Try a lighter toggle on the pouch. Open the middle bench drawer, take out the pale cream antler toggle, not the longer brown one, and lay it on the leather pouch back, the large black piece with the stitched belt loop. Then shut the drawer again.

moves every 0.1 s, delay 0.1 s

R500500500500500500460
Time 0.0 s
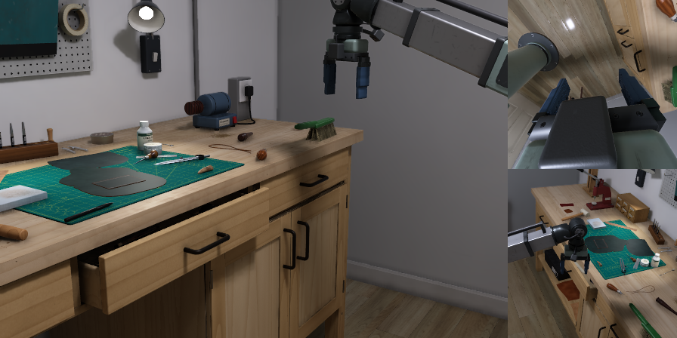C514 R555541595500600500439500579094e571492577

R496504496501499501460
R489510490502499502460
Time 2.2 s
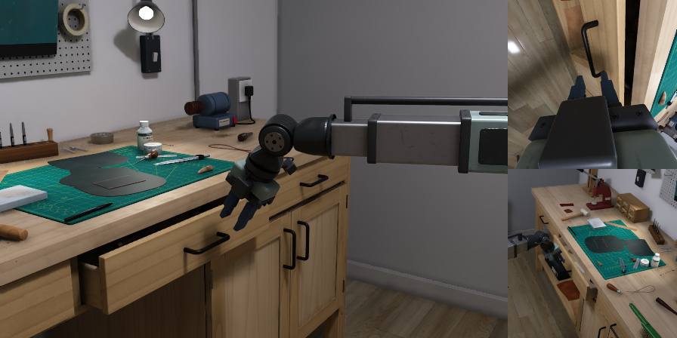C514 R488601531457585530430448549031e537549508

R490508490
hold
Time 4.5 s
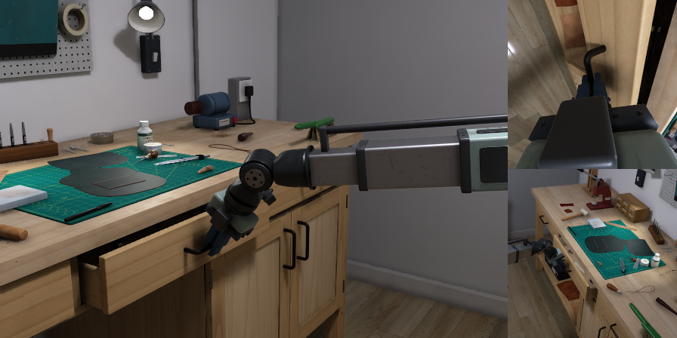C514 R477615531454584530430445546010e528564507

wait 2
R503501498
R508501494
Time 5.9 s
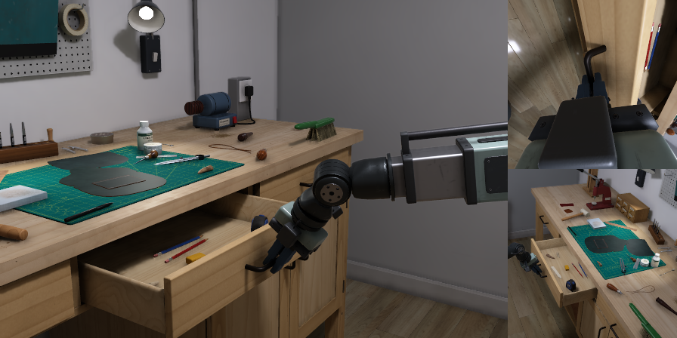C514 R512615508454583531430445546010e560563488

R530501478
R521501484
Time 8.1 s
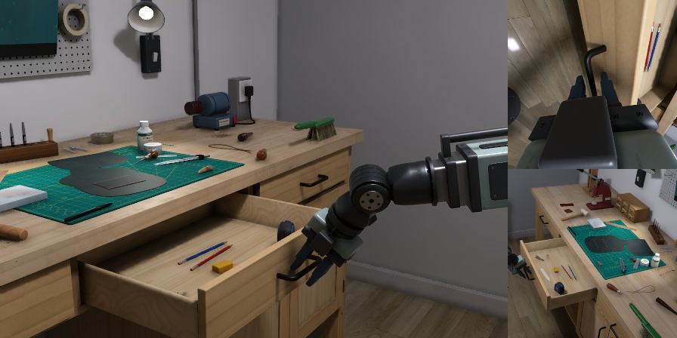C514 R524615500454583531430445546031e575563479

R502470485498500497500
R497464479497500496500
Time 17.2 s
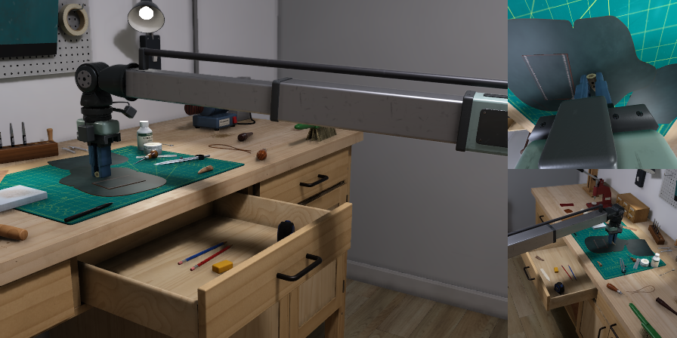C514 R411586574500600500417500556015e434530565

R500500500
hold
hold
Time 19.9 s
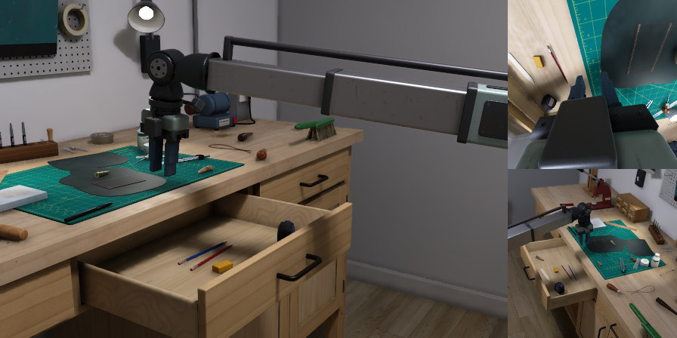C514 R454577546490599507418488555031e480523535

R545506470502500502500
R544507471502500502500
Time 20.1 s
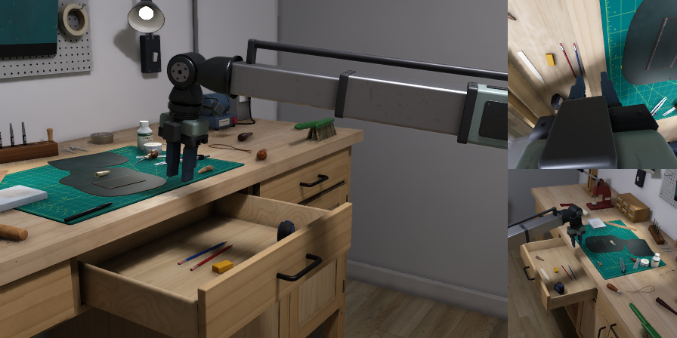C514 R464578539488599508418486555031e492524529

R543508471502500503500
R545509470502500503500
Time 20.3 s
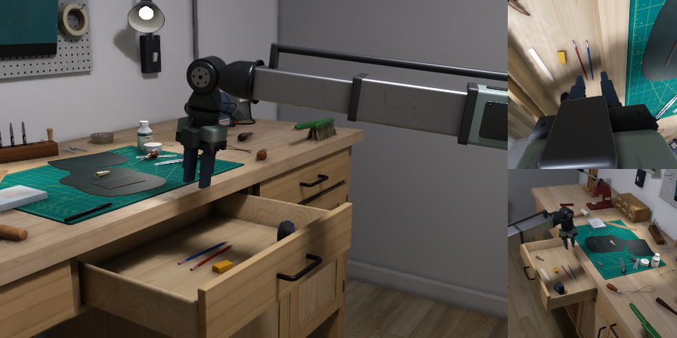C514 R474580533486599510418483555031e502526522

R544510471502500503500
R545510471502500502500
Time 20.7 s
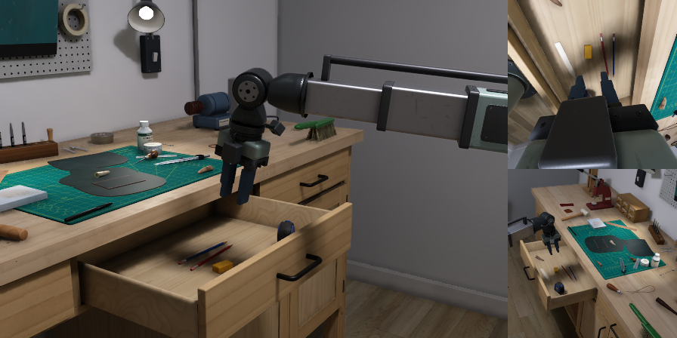C514 R493584520482597513419478554031e525530508

R544511470501500503500
R545511470502500503500
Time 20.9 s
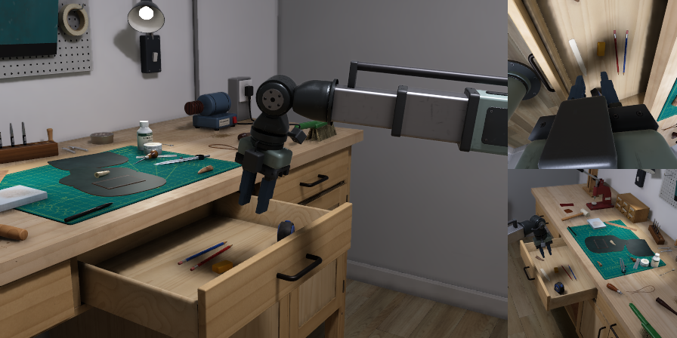C514 R503587514479597514420475554031e536533501

R542511472502500503500
R541514472502500502500
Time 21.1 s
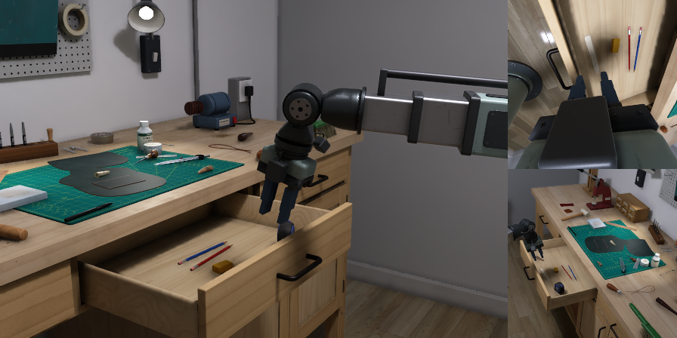C514 R513589507477596516420472554031e548535495

R540519474502500502500
R535527476502499503500
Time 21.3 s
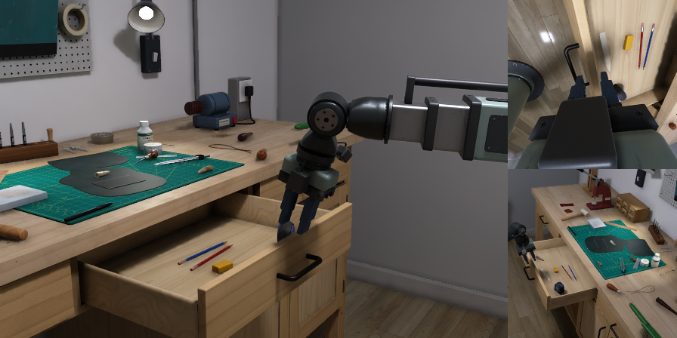C514 R522593501475595517421470553031e558538488

R529532481502500504500
R520538487502500503500
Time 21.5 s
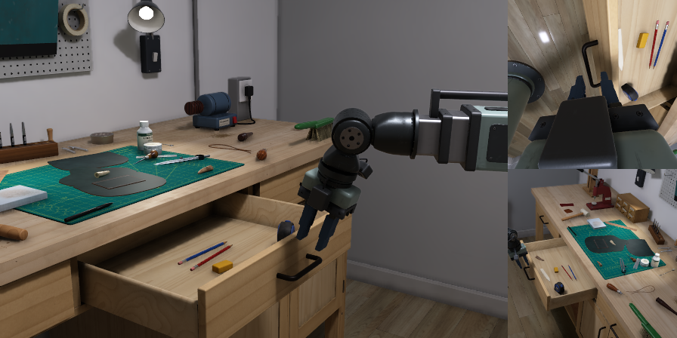C514 R529599496473594519421467552031e567543483

R511541493502500503500
R503534497
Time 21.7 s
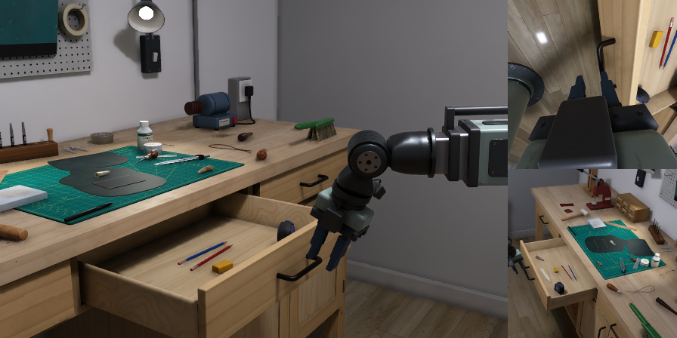C514 R533608494470593520422464552031e574551479

R501523499501500501500
R500512500
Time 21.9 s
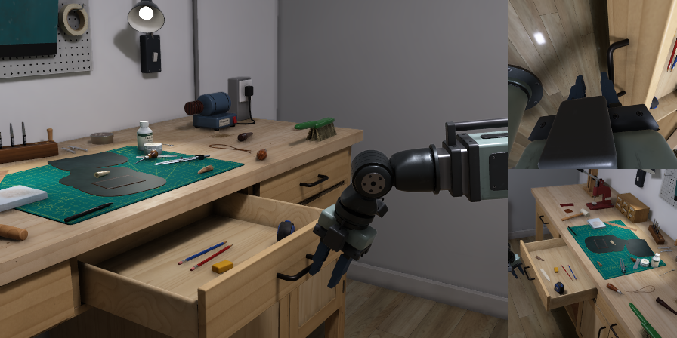C514 R533615494469593521423463552031e576557478

hold
hold
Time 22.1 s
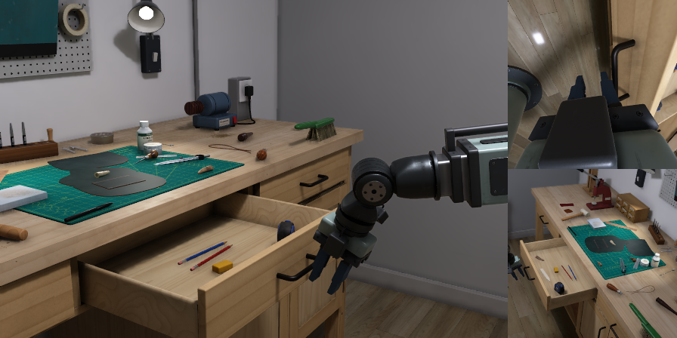C514 R533617494469592522423462551031e576560478

hold
R494500505499500500469
R488500509
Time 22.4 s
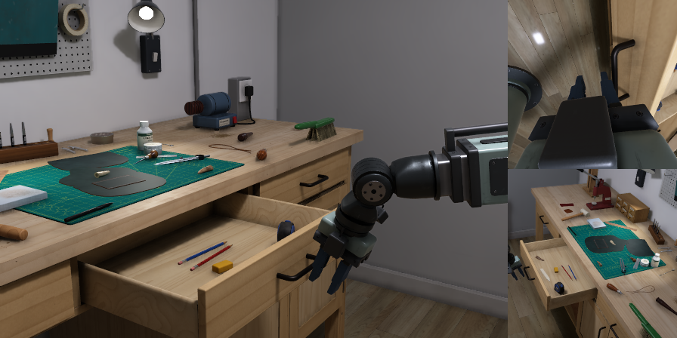C514 R533617494469593522423462551031e576560478

R485500510
R484500511
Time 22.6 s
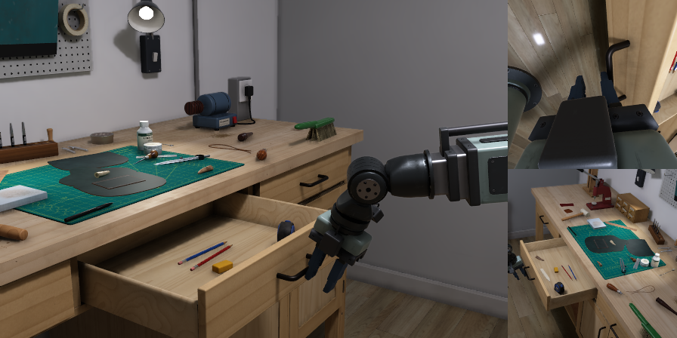C514 R531617496469593521423463552030e573560480

R480499513
R476500516
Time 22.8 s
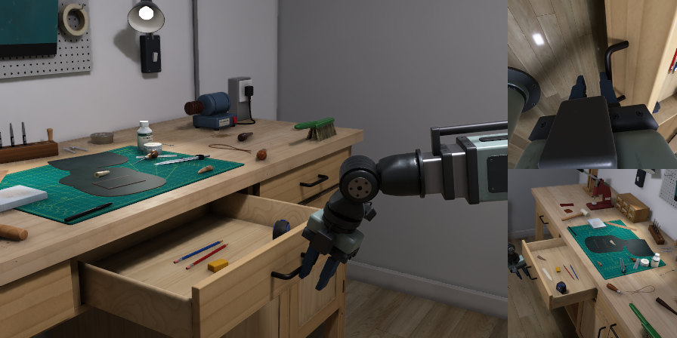C514 R528617498469593521423463552023e570560482

R470501520
R464501525
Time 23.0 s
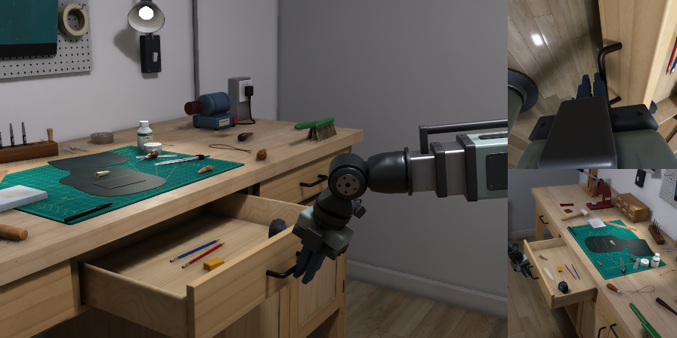C514 R523616501469593521423463552004e565560485

R460501527
R460500527
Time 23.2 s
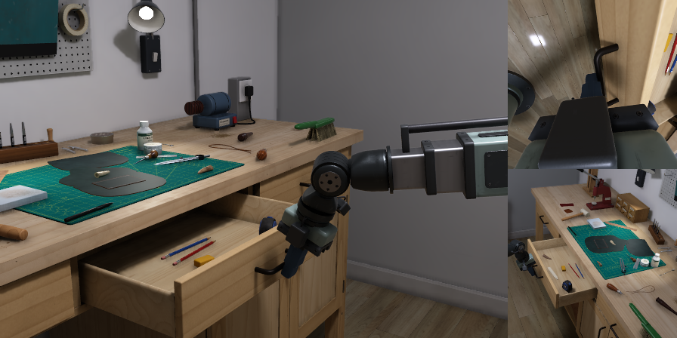C514 R515616506469593521423463552000e557560489

R459500527
R461500526
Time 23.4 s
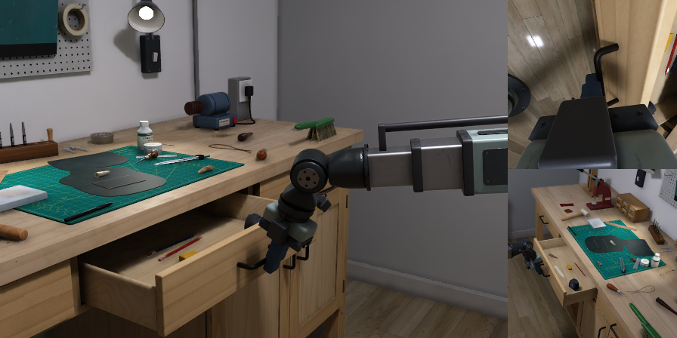C514 R507617512469593521423463552000e549560494

R461500526
R461500527
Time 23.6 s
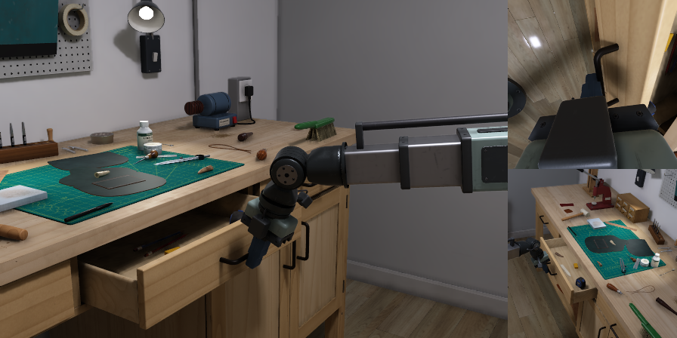C514 R498617517469593521423463552000e540561499

R461500527
R463500526
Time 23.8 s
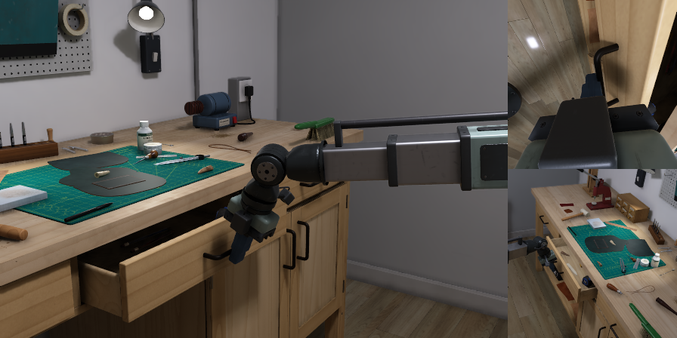C514 R489617523469593521423463552000e531561505

R467500523
R473500518
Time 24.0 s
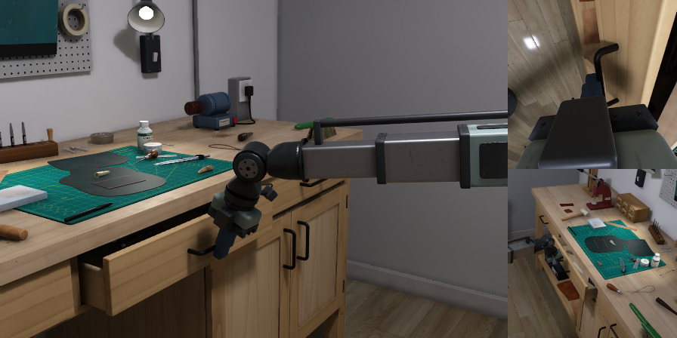C514 R481617529469593521423463552000e523561510

R480500513
R487500509
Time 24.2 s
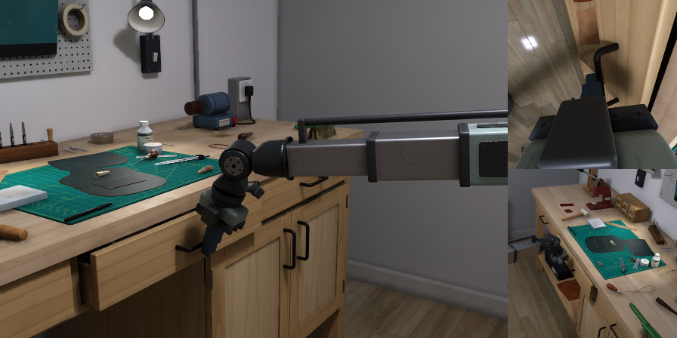C514 R475617533469593521423463552000e516561514

R491500506
R493500505
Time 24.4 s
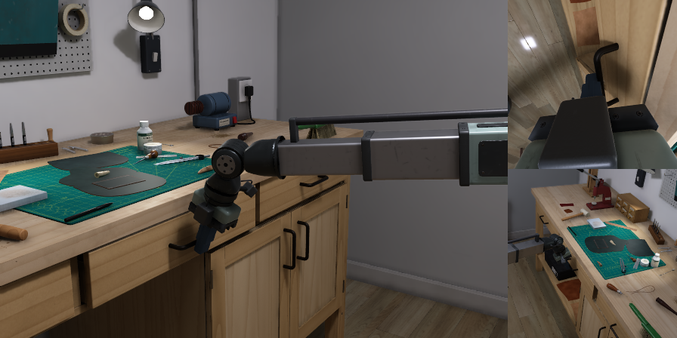C514 R472617535469593521423463552000e513561516

R494500504
R495500504
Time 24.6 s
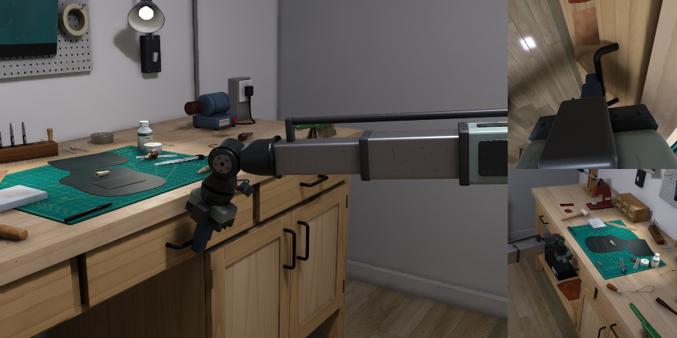C514 R470617536469593521423463552000e512561517

R494500504
hold
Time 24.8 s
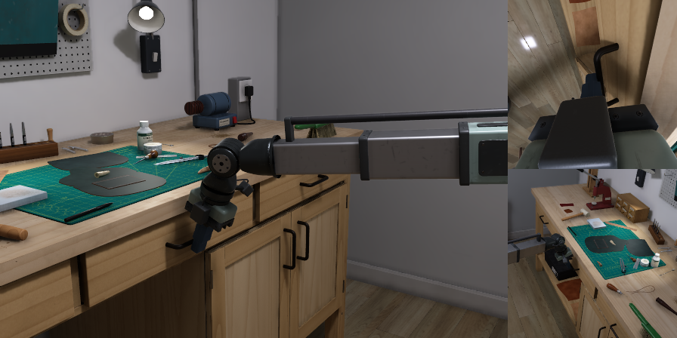C514 R470617536469593520423463552000e512561517

hold
R502500499500501501540
R511498493500501501540
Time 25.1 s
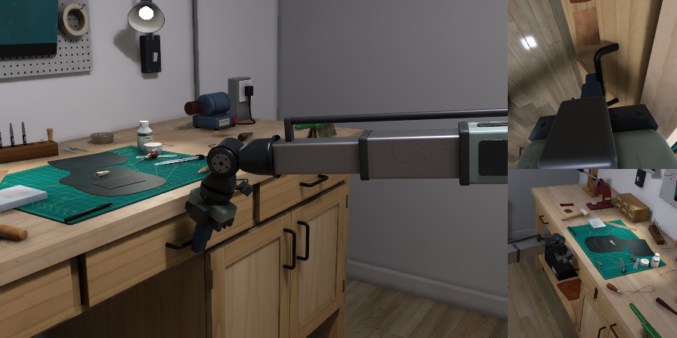C514 R470617536470593520422464551000e512561517

R522492485500500501540
R527485482500500501540
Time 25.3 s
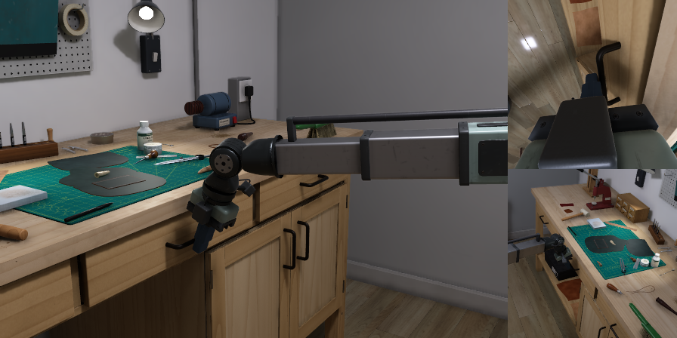C514 R472616535469593520423463552000e514561516

R527479482500500500540
R523476484500500500540
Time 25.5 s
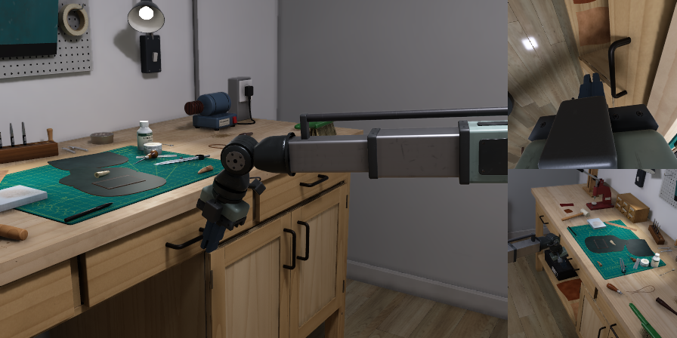C514 R478613531468593520423462552008e520558512

R518480487500500500540
R512486492500500500540
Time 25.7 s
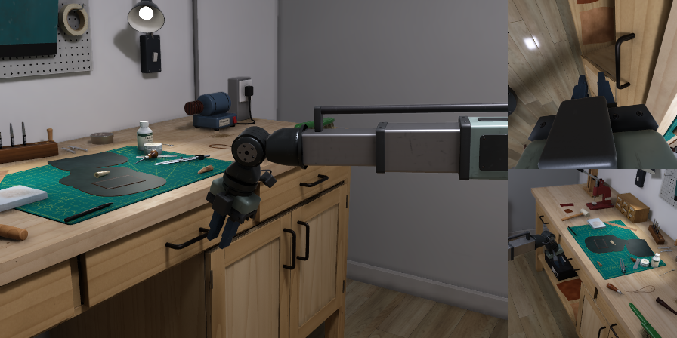C514 R483608527468593520423462552026e525553509

R505493497500500500540
R502498499500500500540
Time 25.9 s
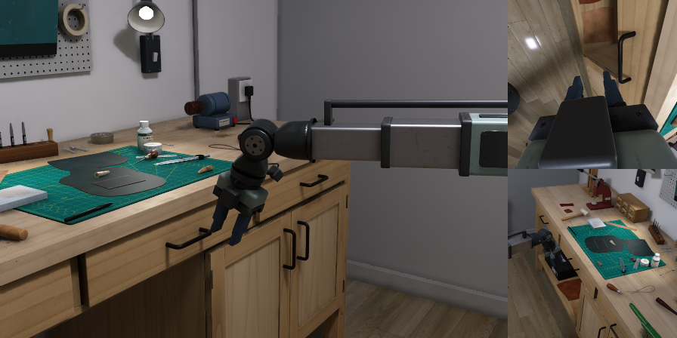C514 R486605525468593520423462552044e528551507

R500500500500500500540
hold
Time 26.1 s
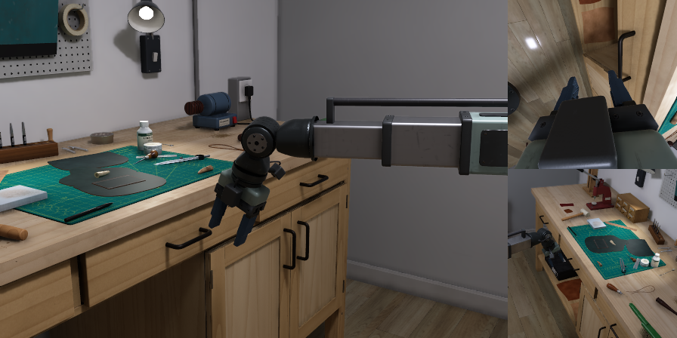C514 R487604525468593520423462552062e529550507

hold
hold
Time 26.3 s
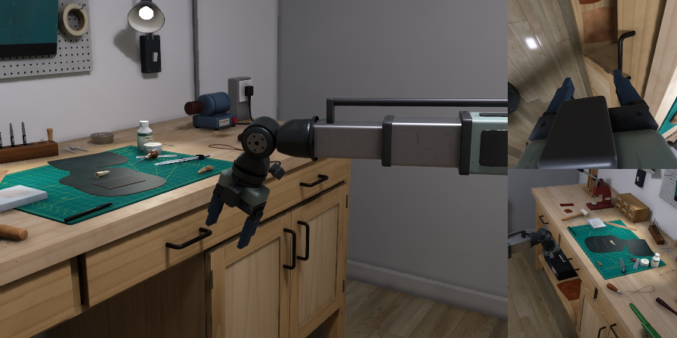C514 R487604525468593520423462552080e529550507

hold
hold
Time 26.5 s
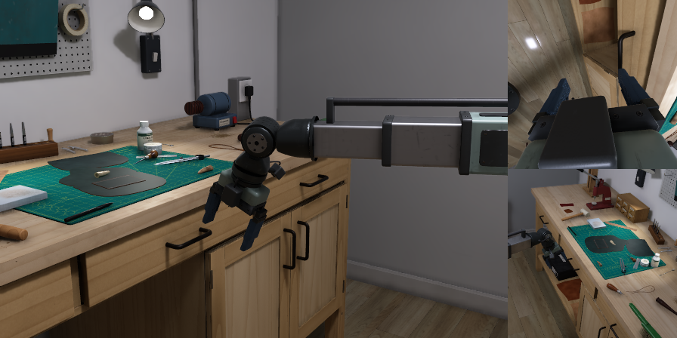C514 R487604525468593520423462552093e529550507

hold
hold
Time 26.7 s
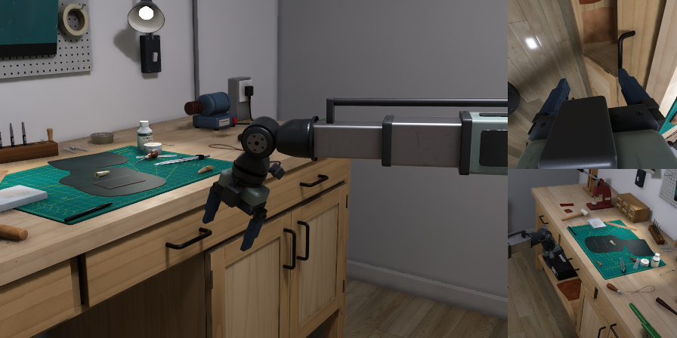C514 R487604525468593520423462552093e529550507

hold
hold
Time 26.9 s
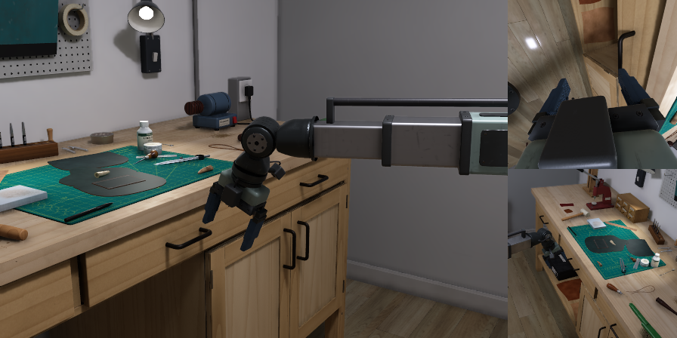C514 R487604525468593520423462552093e529550507

hold
hold
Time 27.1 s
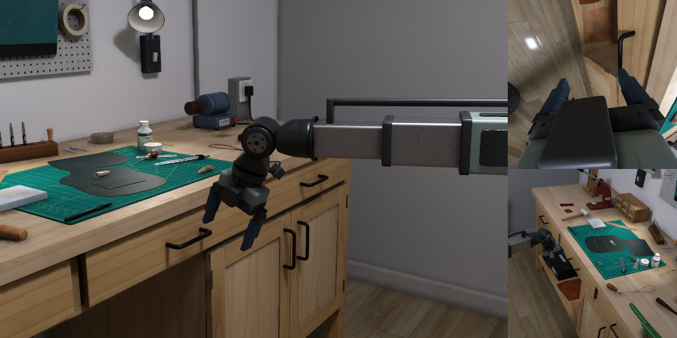C514 R487604525468593520423462552093e529550507

hold
hold
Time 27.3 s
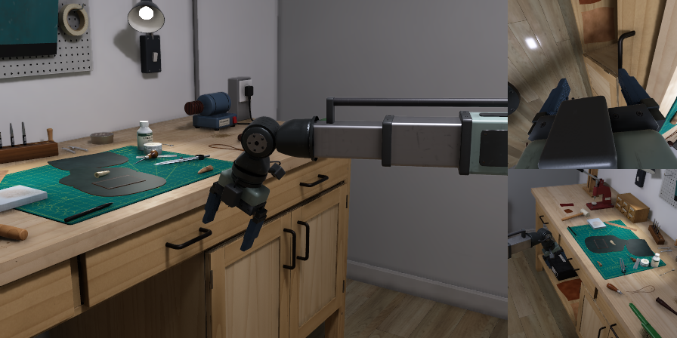C514 R487604525468593520423462552093e529550507

done
